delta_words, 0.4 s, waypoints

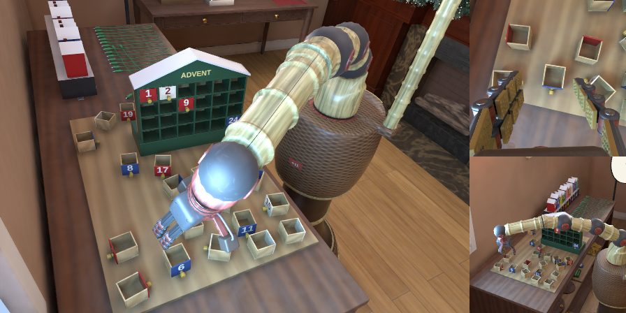R -50 568 427, -28 90 33, 75 -1 66, 68. Camera 778, 7 65 76, 99 -11 0

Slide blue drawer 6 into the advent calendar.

R down 100
